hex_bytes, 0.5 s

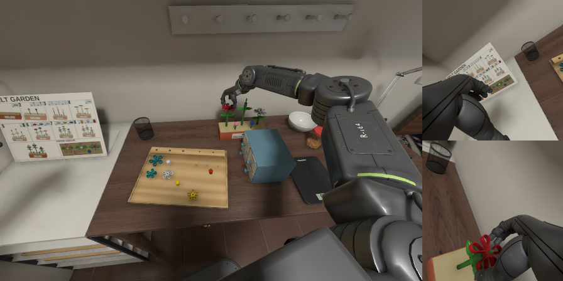R 85 411 627, 0 100 0, -66 0 75, 48, tips 12 9 105, 20 69 106, 5 70 105, -9 34 51, -18 34 46. L -458 245 179, 0 100 0, 36 0 -93, 81, tips 13 10 103, 18 -89 104, 3 -90 105, -11 -90 102, -24 -88 86. Base. Head -21 46. Camera 598, 0 72 70, 100 0 0

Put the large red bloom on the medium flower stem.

7F87FC81D80080080096C800800800800800800800800800800800800800800800800800800800800800000800800800800800800800800800800800800800800800800800800800800
